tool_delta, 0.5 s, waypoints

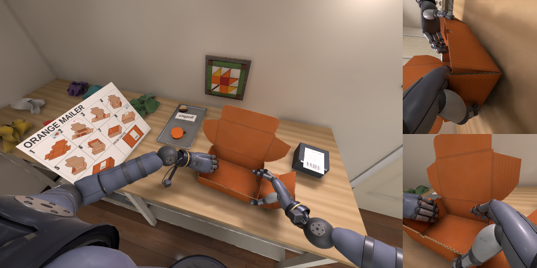R 198 585 273, -70 62 36, 24 -27 93, 96, tips 16 -8 123, 21 104 125, 4 107 125, -13 107 122, -28 105 102. L 28 628 396, 30 76 58, -91 4 41, 22, tips 15 -29 123, 21 -67 125, 4 -66 124, -12 -65 121, -28 -68 109. Base. Camera 663, 0 73 68, 100 0 0

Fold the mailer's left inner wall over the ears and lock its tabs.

R504508508500500500499t499498500i500502500m500500499r500499500l501500501 L506503508500500499479t502478492i499513497m500506499r500504500l500504500 B500500500
